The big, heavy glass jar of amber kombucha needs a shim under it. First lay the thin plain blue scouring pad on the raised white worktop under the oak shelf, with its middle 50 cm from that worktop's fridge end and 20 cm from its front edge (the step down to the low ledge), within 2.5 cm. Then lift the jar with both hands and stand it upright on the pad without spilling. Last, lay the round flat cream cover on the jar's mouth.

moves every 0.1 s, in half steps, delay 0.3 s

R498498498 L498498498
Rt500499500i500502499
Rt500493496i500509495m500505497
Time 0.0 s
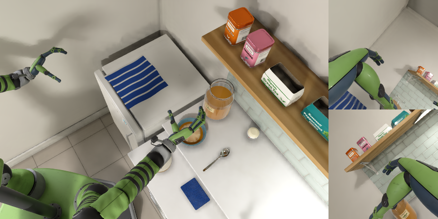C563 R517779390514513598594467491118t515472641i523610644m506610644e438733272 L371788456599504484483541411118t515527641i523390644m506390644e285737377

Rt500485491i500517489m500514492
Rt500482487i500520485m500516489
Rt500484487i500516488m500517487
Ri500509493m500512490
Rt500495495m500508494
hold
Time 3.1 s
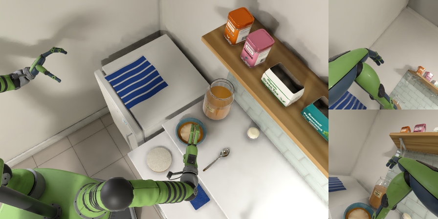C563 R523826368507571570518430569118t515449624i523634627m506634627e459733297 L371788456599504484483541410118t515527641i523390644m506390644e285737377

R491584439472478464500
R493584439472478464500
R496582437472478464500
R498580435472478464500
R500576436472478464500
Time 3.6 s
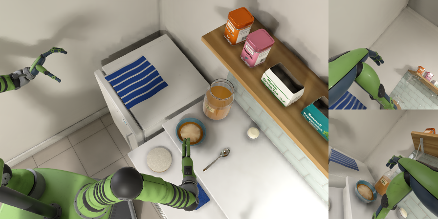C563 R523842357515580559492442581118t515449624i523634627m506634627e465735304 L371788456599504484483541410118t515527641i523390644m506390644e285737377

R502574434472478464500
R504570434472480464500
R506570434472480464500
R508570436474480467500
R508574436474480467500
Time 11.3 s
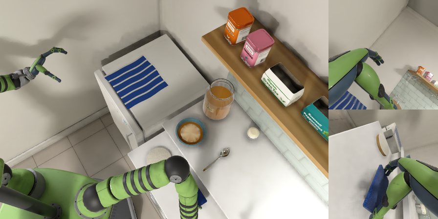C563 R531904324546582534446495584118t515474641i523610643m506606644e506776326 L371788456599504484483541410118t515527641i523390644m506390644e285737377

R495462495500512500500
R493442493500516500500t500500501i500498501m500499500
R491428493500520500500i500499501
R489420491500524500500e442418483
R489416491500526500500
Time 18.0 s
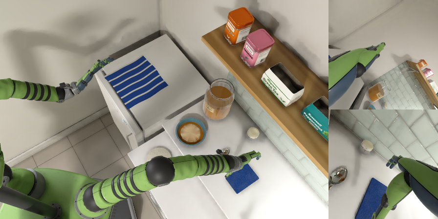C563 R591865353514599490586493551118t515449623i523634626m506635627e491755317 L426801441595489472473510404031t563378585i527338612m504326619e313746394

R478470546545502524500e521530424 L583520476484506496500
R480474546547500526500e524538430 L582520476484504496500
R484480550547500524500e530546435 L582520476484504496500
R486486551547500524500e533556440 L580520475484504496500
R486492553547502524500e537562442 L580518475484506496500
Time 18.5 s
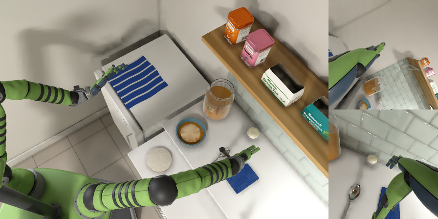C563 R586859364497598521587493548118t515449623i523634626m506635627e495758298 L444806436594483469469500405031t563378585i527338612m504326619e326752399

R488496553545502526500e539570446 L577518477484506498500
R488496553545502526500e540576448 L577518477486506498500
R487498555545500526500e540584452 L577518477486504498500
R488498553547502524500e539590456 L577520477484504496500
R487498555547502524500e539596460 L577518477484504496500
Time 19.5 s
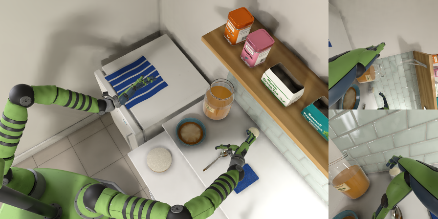C563 R580855389470562572590495542118t515449623i523634626m506635627e507784281 L475813428590472467462482409031t563378585i527338612m504326619e347765402

R498516580545502524500 L573516479486504498500
R500518585546502524500 L571516478486504498500
R502518583544502523500 L567516480486504496500
R503518577540502521500 L561514481488504497500
R502516565532502518500 L550510484490502497500
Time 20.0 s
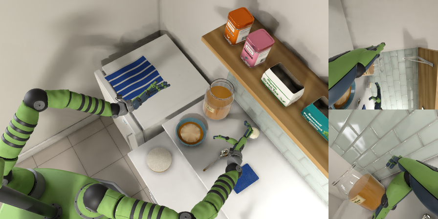C563 R579856406462528588591497540118t515449623i523634626m506635627e516814281 L493817423588467467457473414031t563378585i527338612m504326619e360776401

R499510544523502513500 L534506488492502499500
hold
R497498508
hold
hold
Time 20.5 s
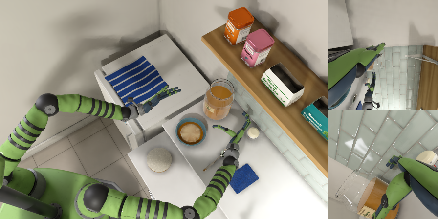C563 R579858420461501592592500539118t515449623i523634626m506635627e518833289 L504820420587462467454468417031t563378585i527338612m504326619e367784400

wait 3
L496496498
R496494498 L494494497
hold
hold
R498496500 L496498498
hold
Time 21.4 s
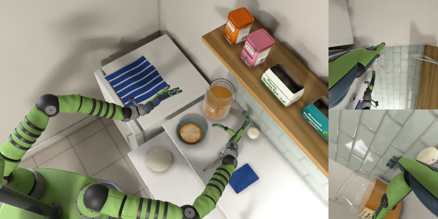C563 R579858420461500592592500539118t515449623i523634626m506635627e518834289 L504820420587462467454467417031t563378585i527338612m504326619e367783400

hold
R489500521500498500500 L504500500e511506491
R481504544500496500500 L512500503
R469508575500492500500 L520502504
R463508590500492500500 L523500507500500498500
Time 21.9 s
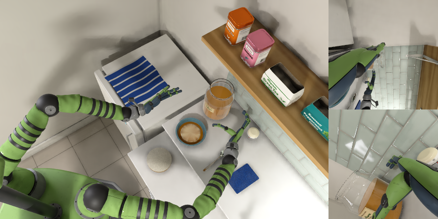C563 R579858421461500592592500539118t515449623i523634626m506635627e518834290 L504820420587462467454467417031t563378585i527338612m504326619e367783400

R461506592500492498500 L523500507
R462506582500492500500 L523500507
R466504564 L522502505
R468500547500494500500 L518500504
R468498532 L516500504
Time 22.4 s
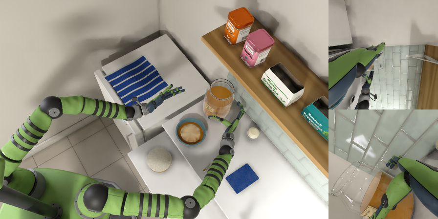C563 R573860437456500590590500544118t515449623i523634626m506635627e519837302 L509821422586462467454467417031t563378585i527338612m504326619e370787399

R467496520500494498500 L514500504
R462496514500494500500 L514500504
R456496511500492500500m500499500 L513500506
R448496510502490500500i500497502m500496501 L511500505
R444496513502488500500i499493504m500493503 L511500505
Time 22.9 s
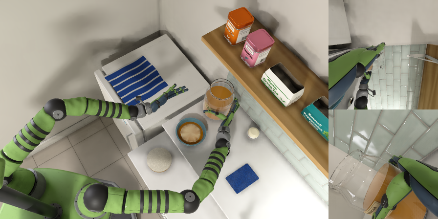C563 R567861444453500589589500547118t515449623i523637625m506638625e519838306 L513821423586462467454467417031t563378585i527338612m504326619e373791398

R442496511502488500500i499490506m500489505 L512498503
R444494509500488500500i499487508m500487506 L512498503
R457490503i499486508m500486506 L512500503
R470484496500496500500i499486507m500486505 L512500503
R494472483500504500500i500489505m501488503 L512500503
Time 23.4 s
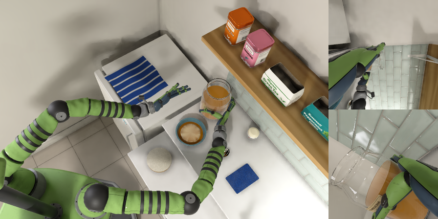C563 R560861446450500587587500550118t515449623i523641623m506641624e519838305 L517822424586462467454467417031t563378585i527338612m504326619e375794398

R511456475500512498500i500489505m501489503 L514500502
R520438466502520498500 L512500501
R522426466502524498500m502492502 L512498501
R516418472502528498500i502496501m502496501 L510498503
R506412483500528498500i502499500m501500500 L510500503
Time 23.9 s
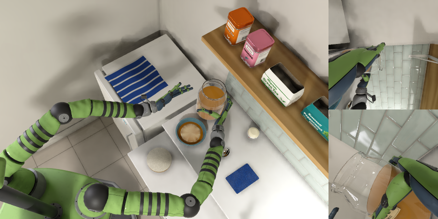C563 R559856443453500588588501547118t515449623i522630629m505630628e519837300 L520822425586462467454467417031t563378585i527338612m504326619e377798397

R499416490500526498500i501506497m500507498 L510502503
R495424493500522500500i500508497m499508498 L508498501
R495448493i499507497 L504498500
R495470495m499503499
hold
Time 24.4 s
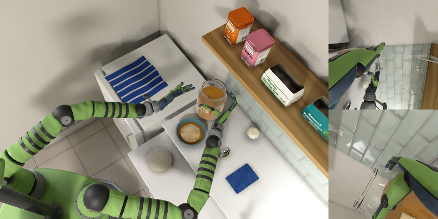C563 R562840440470500595595500530118t515449623i524631628m507631628e517846292 L522823426586462467454467417031t563378585i527338612m504326619e379801396

hold
R498496500
hold
R496496503t500505505i500494505m500494505 L505496495
R493496509500502498500t500510510i500488509m500489509 L519496490
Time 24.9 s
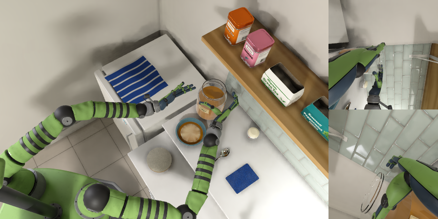C563 R562837440473500596596500527118t515449623i523634627m506634627e516849292 L523823426586462467454467417031t563378585i527338612m504326619e380802396

R490496517t500505506i500498501m500499500 L534496486
R489496523t500508506i500493502m500497500 L540496485
R489496521500502500500t500499499i500497503m500496503 L534496486
Rt500503503i500497503m500497504 L519496490502498500500
Ri500499503m500497504
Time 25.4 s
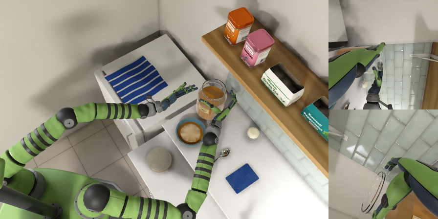C563 R561836442473500596596500527118t515456631i523627632m506628631e516850294 L527823425586462467454467417031t563378585i527338612m504326619e382804394

Rt500504502i500497501m500498500
Rt499510505i500490504m500494502 L498496498500500500500
Rt500503501i500496503m500495503
Rt500507504i500493505m500491507
Rt500505502i500492505m500491507
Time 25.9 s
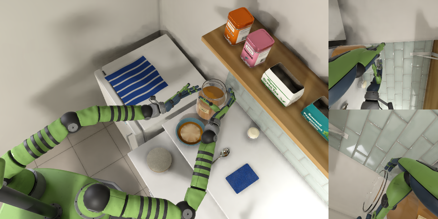C563 R561836444474500597597500526118t515462635i523620637m506623635e516852296 L530823424587462467455468417031t563378585i527338612m504326619e385808391

Rt500505503i500489505m500489506
Rt500504502i500490503m500488503
Rt500504502i500491501m500488501
Rt500501500i500499500m500499500
Rt500513505i500492502m500496501
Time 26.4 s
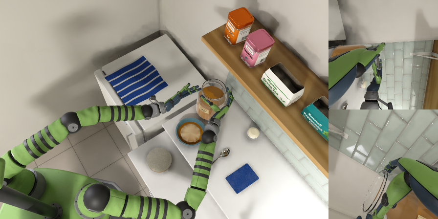C563 R561836444474500597597500526118t515471640i523608644m506610644e516852296 L531822424587462467455468417031t563378585i527338612m504326619e385809391

Rt500526507i499483502m500492500
Rt500534508i499476502m500487501
hold
R494498501t501535508i499472501m500483500 L498498498
L500498496
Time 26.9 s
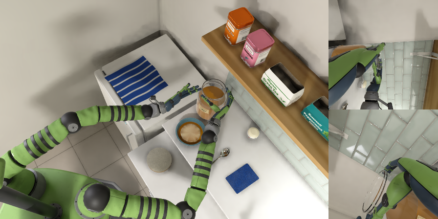C563 R561836444474500597597500526118t515474641i523607644m506610644e516852296 L531822424587462467455468417031t563378585i527338612m504326619e385808391

R488498503m499483500 L507498495
R481496504 L511498493
R477496507 L517498492
R471496509t502533508m499482500 L521498490m497502502
R469496510 L519496490
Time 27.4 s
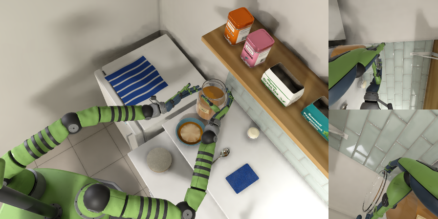C563 R561836444474500597597500526118t515475642i523607644m507610644e516853296 L532823424587463468455468417032t563378585i527338612m506325617e386810390

R469496510t502531507i499469501m499480500 L516498488m494504505
R472494513t501532506i499470501m499480500 L510496485m493504505
R474490513 L506492485
R476484513 L500484484m491506508
R476474511 L498476484
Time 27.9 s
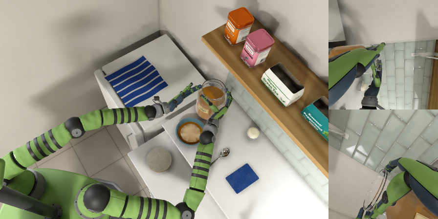C563 R559836444475500597597500525118t515479643i523611643m507614643e515855296 L536822425589465471459468415034t563378585i527338612m511321612e389814386

R476462511e505486509 L494464483m490508510
R476448511 L494452483m489510512
R476438511t504531506 L492444483i499501501m489511514
R477428507 L492438483m492515518
R477422505 L490436481m497517522
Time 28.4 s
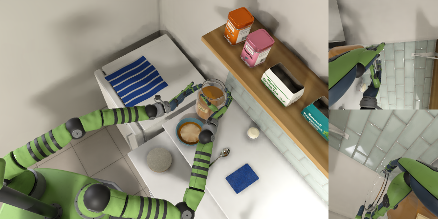C563 R559835444477501597597502523118t509479643i520611642m506613643e515855296 L537820425590466471460467415036t563378585i528337612m505316605e389812386

R475420503t510531507m501482501 L490436479m498520525
R475430505 L490444479m501521527
R475442509 L490456481m503523529
R477452509 L490464483m505525530
Lm507526531
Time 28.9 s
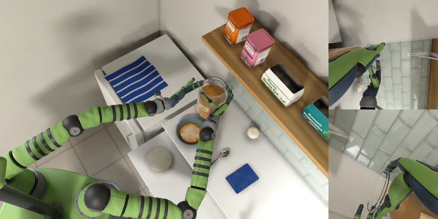C563 R559827444477502597597502523117t504480642i518611642m505612642e517849296 L537811425590468470460467415036t563378585i527338612m494315602e388806386

Lm508527531
Lm509528531
Lm507530532
Lm507531533
L488476480m508532533
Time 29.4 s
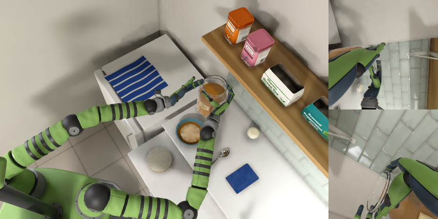C563 R559825444477502597597502523117t504480643i518612642m505612643e517847295 L537810425590469470460467414035t563378585i527338612m498317606e388805385

R475468509 L490474479m509534533
R475466503 L491472473m508536533
R481466494505496495500 L496468463494512483500
R484464482505498495500 L500466454m505536532
R489462471505500495500 L505464442492514483500m504536531
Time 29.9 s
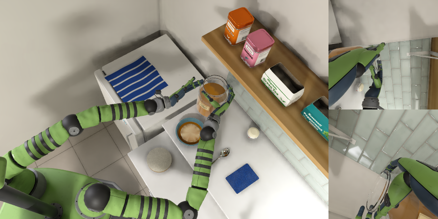C563 R560825443477501597597503523117t505480643i518612642m505612643e517846295 L537810425591470470461467414034t563378585i527338612m504320611e388805385

R493462461505500495500 L508464432492516481500
R498464447505502493500 L512464421492518481500m503536531
R501466438505502493500e491494457 L515466413492520481500
R504468430505504493500e488496450 L518468403492520481500
R507468422505504495500e485494444 L519470395490520481500m502536531
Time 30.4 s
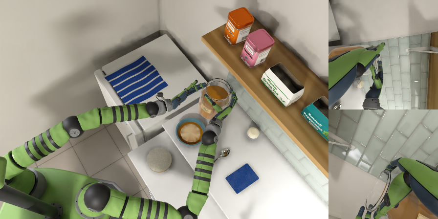C563 R564823434480501598598503520117t507480643i518612642m505612643e516844287 L540809417590471467458467415033t563378585i527338612m506322613e390805382

R509470412505504495500 L518472385492522481500
R508470404505504495500 L517472379492522483500
R508470398505506493500 L513472373492524483500
R507470394505506493500 L512472368492524483500m502536531
R507472392505506493500 L510474366492526481500m502536531
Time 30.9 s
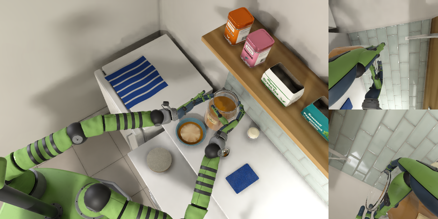C563 R571823415488501599599503512117t507481643i518613641m505613642e512844272 L547808400587470461452466419033t563378585i527338612m505322613e394807374

R505472390503506492500e461482425 L508474364492526481500
R503472390503506490500e457480424 L504476364492526481500
R501472389505506489500 L501476361492526483500
R497470391506506487500 L496476363494526483500
R495472395506506485500 L494476366494526483500
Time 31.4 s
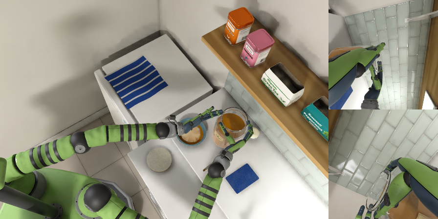C563 R579823390498502600600502502117t506482643i518613641m505613642e503842255 L554808377583470454445465424033t563378585i527338612m504322613e399810364

R492472400504504484500 L492480370494526481500
R491474410504504482500 L489480378494526481500
R488474430504500484500e464500463 L483482393496524481500
R484474450504500484500e472530481 L479482409498524484500m503535530
R482476464504498486500e479550493 L475482422
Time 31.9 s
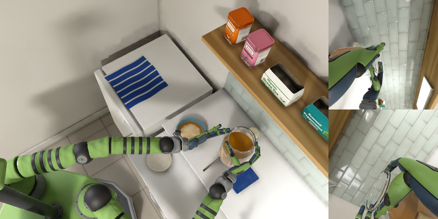C563 R583823367506501600600498494117t506482643i518613641m505614642e493841242 L557808357580469449440464429033t563378585i527338612m504323614e402813356

R482478468504498484500e482562502 L475482426500522482500m503536530
R482482466504496484500e481572508 L475486420500522482500m503535529
R482486464504498482500e479570510 L475492420498522482500
R480488465504498482500e479558508 L473496422498522484500
R479490475e481544506 L472498430500522482500
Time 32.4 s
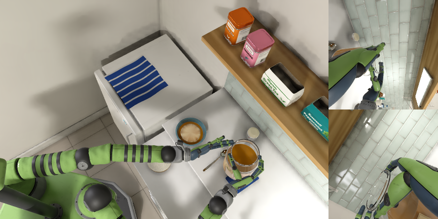C563 R585824351512500599599492488117t507482644i518614641m505613642e484853237 L559809343577468445436463432032t563378585i527338612m505324616e404816348

R477490489502496486500e489530507 L471496442
R477488503e497520508 L471492454
R478484515 L470488464
R479482522 L471484470
hold
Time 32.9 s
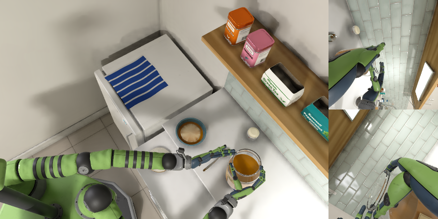C563 R585827342514499599598489486117t508481644i517613641m504613642e479863237 L559813335575467443434462435032t563378585i527338612m503324616e404818345

L471478472500516484500
R477472523 L471478472
hold
hold
R479476524 L471480472
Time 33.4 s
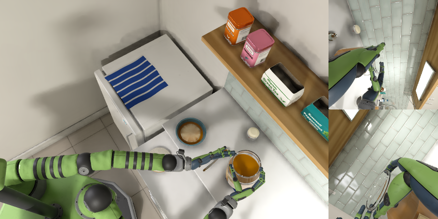C563 R585828342514499599598488486117t508481644i517613641m504613642e478864237 L559814335575468443434462435032t563378585i527338612m505324616e404819345

R479482522 L471484470
R478488519e505512513 L472490468
R478492519 L472496468m501535528
R477492521 L471498470
R479492524 L469498472
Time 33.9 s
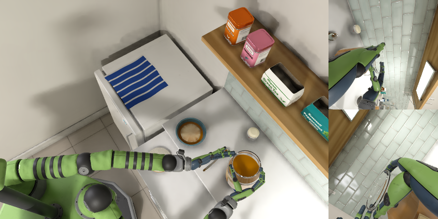C563 R585829341514499599598488486117t508482644i517613641m504613642e478864237 L559815334575468443434462435032t563378585i527338612m505324616e404819345

R479492524 L469496472m501534528
R479494526 L471496472m500533527
R481498524 L473498475m498532527
R485500524501494494500 L473498475
R491502523500494498500 L473498475m495530524
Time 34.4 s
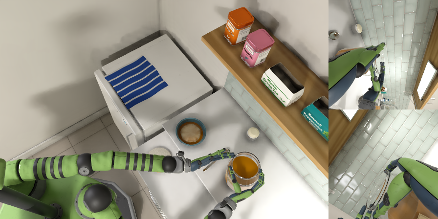C563 R585831341514498599598487486117t509482644i518614641m505613642e477866238 L559818334575467443434463435031t563378585i527338612m508326618e404820345

R499504522500494502500 L474496479
R506504519499494506500 L476496483m494528522
R512504516499496510500 L475496489m493527521
R517504512499496512500 L476496495m492526520
R519502510501498512500 L478496499m492524518
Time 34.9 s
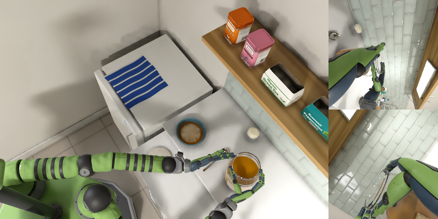C563 R586833340513498599598488487117t514481644i520613641m508613642e477867238 L558820334574466442433465435029t563378585i527338612m509329622e404823344

R517500508499498510500 L479496504m493523517
R513498506499500508500 L481496506m495515510
R511498505 L479496510m496504503
R511500505500500504500t502524506i500478503m498488501 L474496511m498497498e496462534
Rt501510503i500494501m499498500 L468496516m500490493e488440549
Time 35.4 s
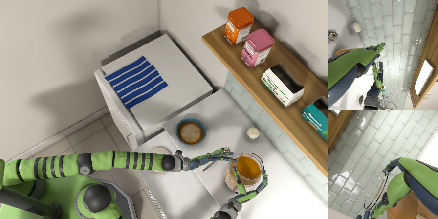C563 R591834340512500599599498488117t513479643i521611642m508611643e481863239 L556821336571464439430467437019t563378585i527338612m501350640e404823347

Rt501503501i499504499m500503499 L461496523m504481485
Rt501503501i499505498m499504498 L457496523m504481484
Rt501502501i499505498m500504499 L457498523m504485486
Rt500502501i500504498m500504499 L464498518m502492492
Rt500497498i500507496m500506497 L472498513
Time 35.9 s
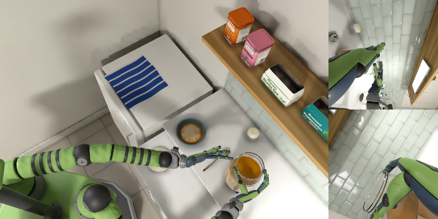C563 R592834340512500599599499488118t513474642i521610642m509610643e482862240 L552820338569462438428467439025t563378585i527338612m502338630e402815354

R498496502500500500500t501487493i501513492m499511493
Rt502480487i501512491m498515489 L490498503
Rt502476481i501515490
Rt501485486i501510493m499511491
Rt500495494
